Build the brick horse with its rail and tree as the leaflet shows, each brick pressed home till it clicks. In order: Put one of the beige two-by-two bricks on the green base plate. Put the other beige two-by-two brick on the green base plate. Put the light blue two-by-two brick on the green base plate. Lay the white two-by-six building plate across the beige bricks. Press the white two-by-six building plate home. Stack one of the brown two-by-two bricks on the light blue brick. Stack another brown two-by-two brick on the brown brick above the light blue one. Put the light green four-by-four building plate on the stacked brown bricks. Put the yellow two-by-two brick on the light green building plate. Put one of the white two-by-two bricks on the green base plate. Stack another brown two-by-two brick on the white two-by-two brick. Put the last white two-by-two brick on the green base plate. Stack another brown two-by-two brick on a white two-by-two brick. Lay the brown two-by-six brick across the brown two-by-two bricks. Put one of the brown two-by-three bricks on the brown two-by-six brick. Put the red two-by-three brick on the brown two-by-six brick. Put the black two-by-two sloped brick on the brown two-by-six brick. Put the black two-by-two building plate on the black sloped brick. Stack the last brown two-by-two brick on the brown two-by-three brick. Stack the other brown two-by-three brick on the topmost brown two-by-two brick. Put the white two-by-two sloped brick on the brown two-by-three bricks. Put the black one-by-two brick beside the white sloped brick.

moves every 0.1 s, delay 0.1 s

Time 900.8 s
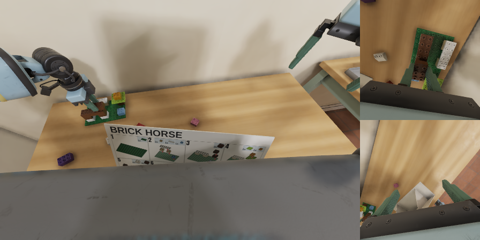C560 R579554312500600500581500441110e635528268 L403618332500600500473500596030e370539267 E497560

L501502500
L501504500499500500500
L500505500
L500504500
L500503500
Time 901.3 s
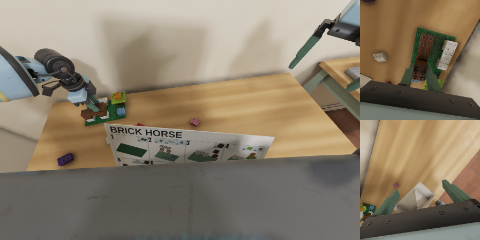C560 R579554312500600500581500441110e634528268 L403620332500600499473501596030e370540268 E497560

L500504500
L500508500
L500512500
L500513500
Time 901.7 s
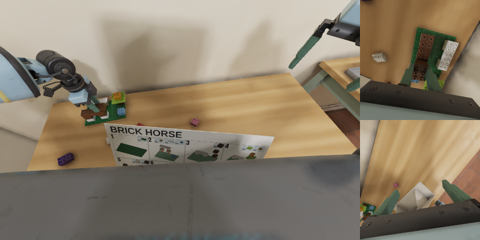C560 R579554312500600500581500441110e634528268 L403621333500600500473500596031e370541268 E497560

hold
L500510500
L500507500
L500506500
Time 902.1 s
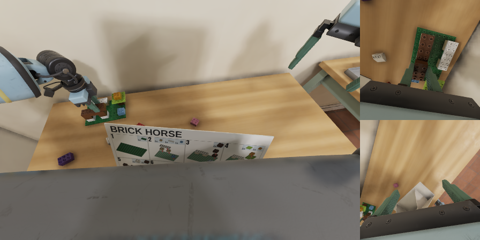C560 R579554312500600500581500441110e634528268 L403621333500600500473500596030e370541269 E497560

hold
hold
L500502501
L500498501
L500498501500500499500
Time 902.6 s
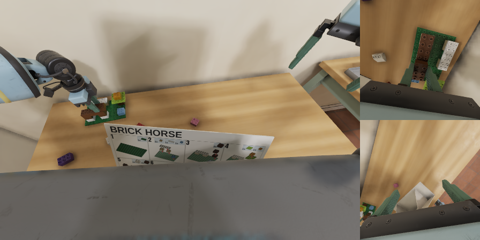C560 R579554312500600500581500441110e634528268 L403620332500600499473501596030e370541268 E497560

hold
hold
L500501500
L500503501
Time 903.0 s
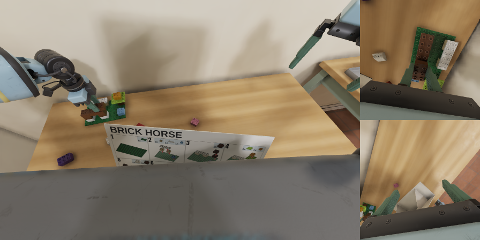C560 R579554312500600500581500441110e634528268 L403620333501600499473501596030e370541268 E497560

L500505501
L500508500
L500512499
hold
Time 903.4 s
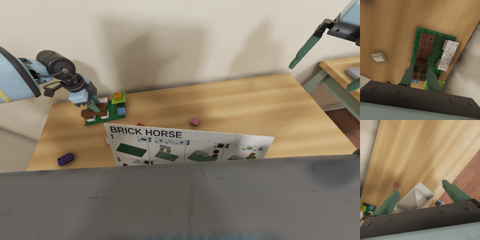C560 R579554312500600500581500441110e634528268 L403621333501600499473501596030e370541268 E497560

hold
L499506499
L499503499
hold
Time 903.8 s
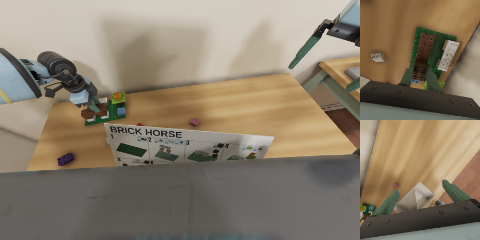C560 R579554312500600500581500441110e634528268 L403622333500600500473500596030e370541268 E497560

hold
hold
L500502500499500500520
hold
L500501500
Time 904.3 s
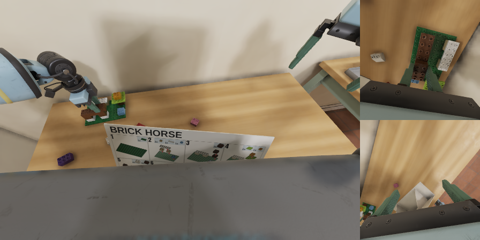C560 R579554312500600500581500441110e634528268 L403622333500600499473501596038e370541268 E497560

hold
L500498499
L500486499e498490497
L503474499500501500500
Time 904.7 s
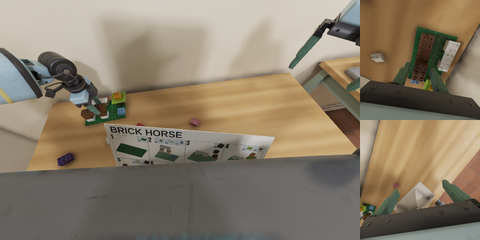C560 R579554312500600500581500441110e634528268 L403622333501600499473501596050e370541268 E497560

L516471494500507500500
L530477489500514500500
L537490486500517500500
L538504486500517500500
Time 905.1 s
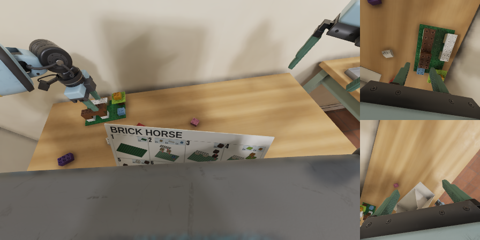C560 R579554312500600500581500441110e635528268 L410611330501600499483501599050e370536268 E497560

L537512486500517500500
L537513487500518500500e512502514
L536513487500518500500e514502515
L535513487500517500500e514504515
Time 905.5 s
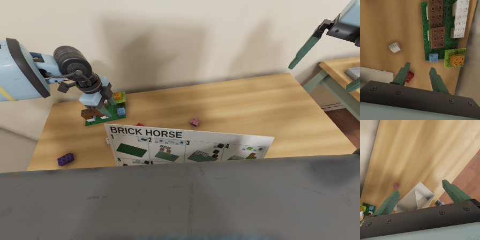C560 R579554312500600500581500441110e635528268 L426614325500600499509501600050e374537273 E497560

L536516487501517500500e516506516
L537518486500517500500e518508517
L533520489500516500500e519510516
L526524490500513500500e516511513
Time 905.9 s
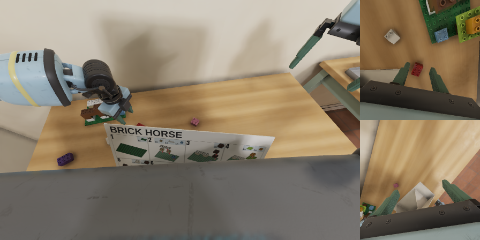C560 R579554312500600500581500441110e635528268 L442621320500600500535500594050e381539280 E497560

L514519495500507499500
L505512498
L500505500
hold
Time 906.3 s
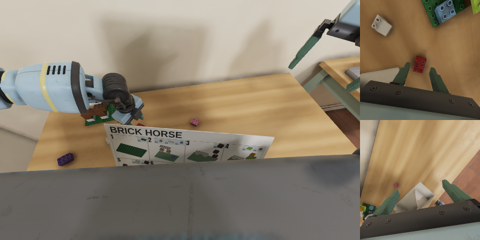C560 R579554312500600500581500441110e634528268 L449629317500600500546500589050e386544284 E497560

hold
hold
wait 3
L503510499
L506519498500501500500
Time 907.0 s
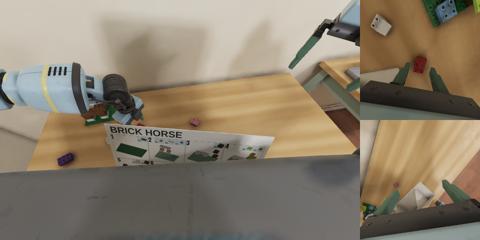C560 R579554312500600500581500441110e635528268 L449629317500600500546500589050e386544284 E497560

L505521498
L502516500
L500510500
hold
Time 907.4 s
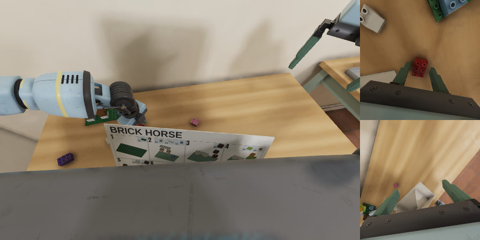C560 R579554312500600500581500441110e634528268 L451637317500600500546500589050e389548285 E497560

hold
hold
L500499500500500500460
L500499500500500500460
L500500500500500500460
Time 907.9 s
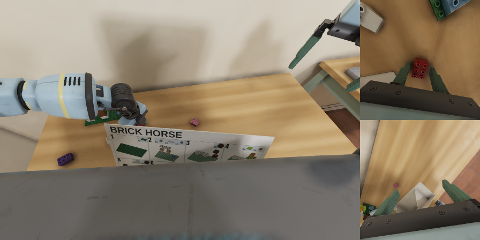C560 R579554312500600500581500441110e635528268 L451638317500600500546500589043e389549285 E497560

L500500500500500500469
hold
hold
L499492500
L498476500
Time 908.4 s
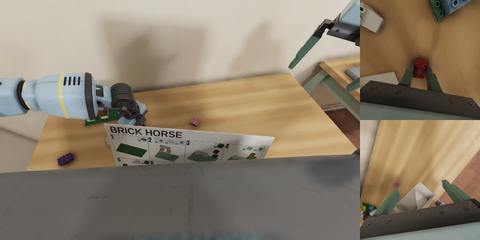C560 R579554312500600500581500441110e635528268 L451637317500600500546500589030e389549285 E497560

L491463502500496500500
L478459505500490501500e483476488
L466463508500485500500e477478481
L456471511500483500500
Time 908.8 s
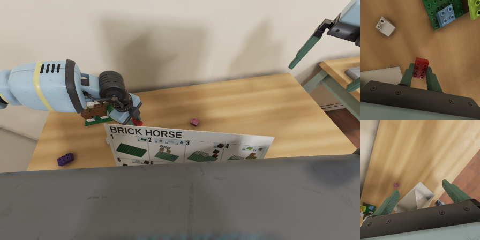C560 R579554312500600500581500441110e634528268 L446624318500600500540500592030e383541282 E497560

L451478513500482500500
L449482513499481500500
L449483514500481500500
L449484514500481501500
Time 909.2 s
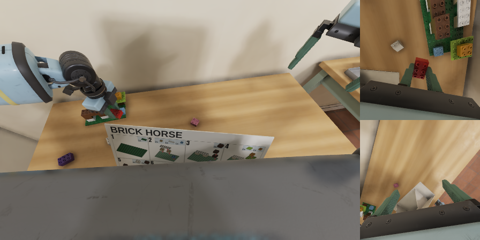C560 R579555312500600500581500441110e635528268 L426613322501600500514500599030e373537271 E497560

L449485514500481501500e487493482
L448487514500482500500
L454498512500484500500
L465514510500487500500
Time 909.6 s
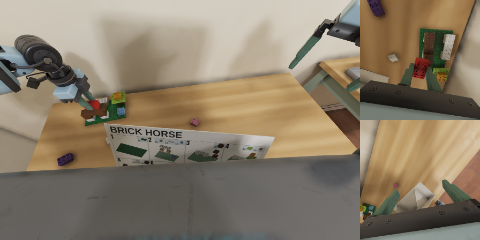C560 R579554312500600500581500441110e634528268 L403607328500600500486500599030e366535262 E497560

L479522506500491501500
L491517503
L499508501
L501503500
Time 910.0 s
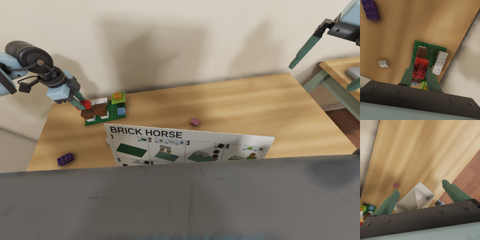C560 R579554312500600500581500441110e635528268 L393613330500600500473500596030e366538261 E497560

hold
hold
hold
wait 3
L499502500500500499500
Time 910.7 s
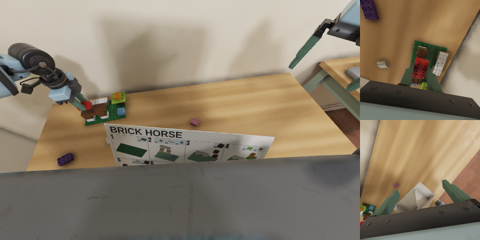C560 R579554312500600500581500441110e635528268 L393614330500600500473500596030e366538261 E497560

L498504499
L499508499
L500511500
L501511501
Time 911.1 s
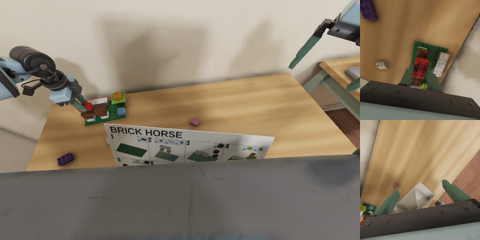C560 R579554312500600500581500441110e635528268 L393616330500600500473500596030e366539261 E497560

L501508501
L500506500
L500504500
L500503500
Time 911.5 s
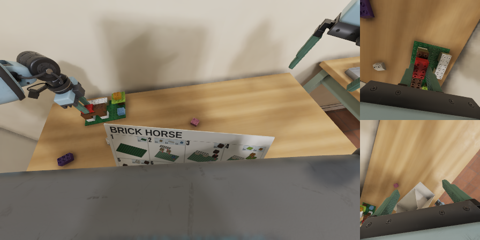C560 R579554312500600500581500441110e635528268 L393620330500600500473500596030e366540262 E497560

L500504500
L500508500
L500511500
L500512500
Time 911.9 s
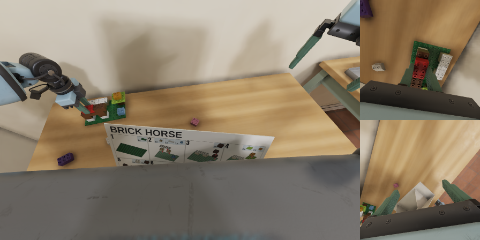C560 R579554312500600500581500441110e634528268 L393621330500600500473500596030e366541263 E497560

L500509500
L500506500499500500500
L500503500e501496501
L500502500e501496501
hold
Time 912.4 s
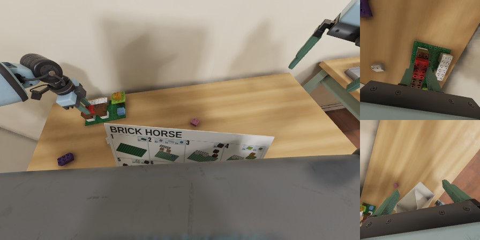C560 R579554312500600500581500441110e634528268 L393622330500600500473500596030e366541263 E497560

hold
R500500500500500500460 L500502500500500500520
R500500500500500500460
R500500500500500500460
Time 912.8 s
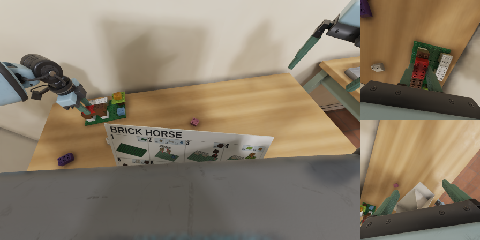C560 R579555312500600500581500441110e635528268 L393622330500600500473500596040e367541263 E497560

hold
hold
hold
R500500500500500500460
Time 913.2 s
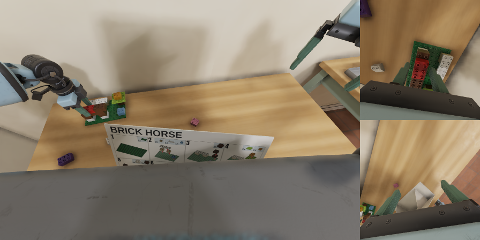C560 R579555312500600500581500441096e635528268 L393622330500600500473500596050e367541263 E497560

R500500500500500500469
hold
hold
L500498500
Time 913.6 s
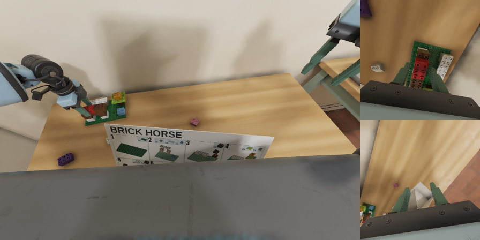C560 R579555312500600500581500441051e635528268 L393622330500600500473500596050e367541263 E497560

L501486499
L502473496500499500500
R500500500 L504463491500497500500
L506457486499495500500
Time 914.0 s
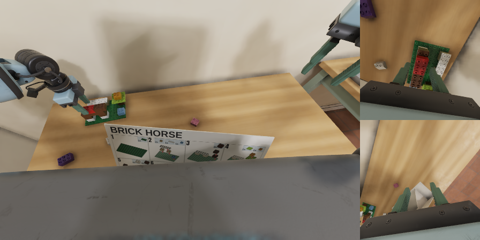C560 R579555312500600500581500441051e635528268 L394616329500600500472500596050e366539261 E497560

L509455482500493500500
L511457479500491500500
Re500501500 L511457477500491500500e494485485
L511458477499491500500
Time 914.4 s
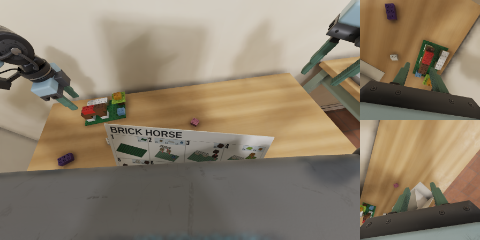C560 R579555312500600500581500441051e635528268 L397598322500600500463500593050e362533254 E497560

L512458477499490500500
L512458477499490500500
L512458478500491500500
L511458478500491500500
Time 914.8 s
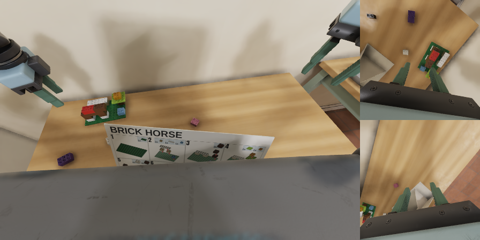C560 R579554312500600500581500441051e635528268 L403579313500600500450500587050e360528248 E497560

L512458477499491500500
L512460478499492500500e501484494
L509468482500494500500
L506477487500496500500
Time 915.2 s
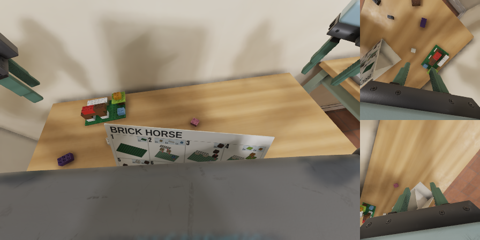C560 R579554312500600500581500441051e635528268 L408561303500600500439500579050e360522245 E497560

L503488493
hold
hold
hold
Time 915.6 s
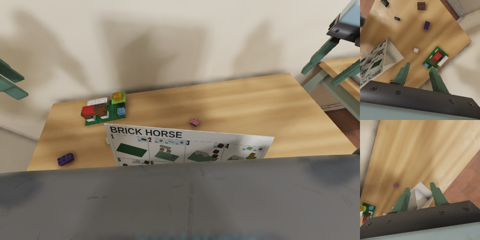C560 R579554312500600500581500441051e635528268 L410554300500600500436500577050e360520244 E497560

hold
hold
B500501502
B499504509
L500500500 B498509520
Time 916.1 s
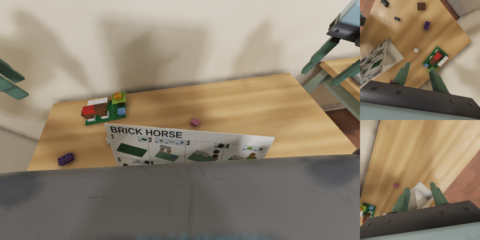C560 R579555312500600500581500441051e635528268 L410555300500600500436500577050e360520245 E497560

B497514531
L498500500500500500500 B496518541
B495522549
B493526558
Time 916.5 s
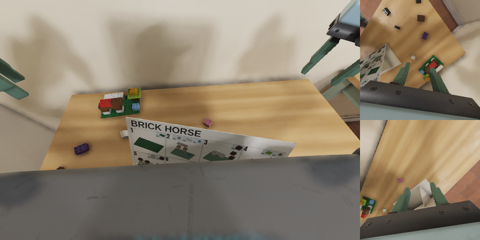C560 R579555312500600500581500441051e637528266 L410554300500600500436500577050e362520247 E497560

L499501499 B492529565
B492531570
B491533575
B491535578
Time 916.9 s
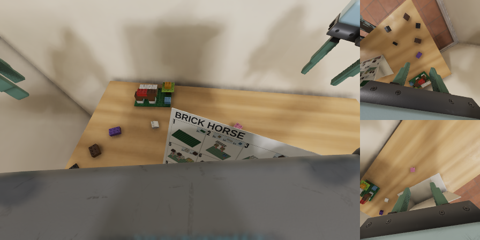C560 R579554312500600500581500441051e638528265 L410555300500600500436500577050e363520249 E497560

B490536581
B490535581
B490535579
B491534577
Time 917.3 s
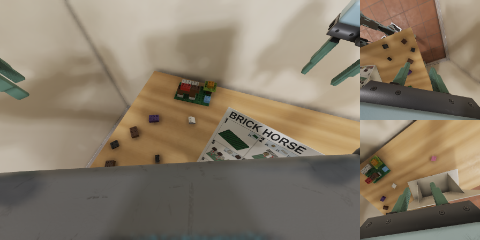C560 R579554312500600499581499441051e639528264 L410555300500600500436500577050e364520249 E497560

B492532573
B492530568
B493527562
L501499499 B494524554
